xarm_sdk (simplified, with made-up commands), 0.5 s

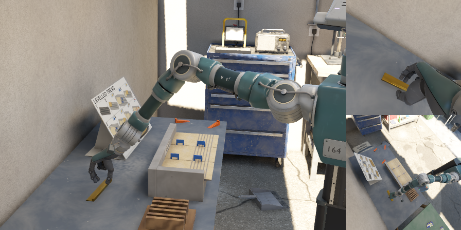R 93 -804 64, 1 -1 -100, 14 -99 1, 30, tips 16 25 124, 24 69 125, 6 69 126, -10 40 66, -21 39 59. Base. Camera 1243 113 809, -83 -45 -32, -48 88 1
arm.set_servo_cartesian([92.9, -804.0, 63.9, 179.3, -0.7, 7.8])
arm.set_gripper_position(262)
arm.move_thumb(15.6, 24.7, 124.1)
arm.move_index(23.8, 69.4, 125.4)
arm.move_middle(6.3, 69.2, 125.5)
arm.move_ring(-10.0, 40.0, 65.9)
arm.move_little(-21.4, 38.7, 59.2)
base.move(0.0, 0.0, 0.0)

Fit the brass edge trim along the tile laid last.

arm.set_servo_cartesian([66.5, -826.6, 47.2, 174.1, -1.0, 12.3])
arm.move_thumb(15.5, 24.6, 124.2)
arm.move_index(23.8, 69.6, 125.3)
arm.move_ring(-10.1, 40.0, 65.4)
arm.move_little(-21.2, 38.6, 58.7)
base.move(0.1, 0.1, 0.0)
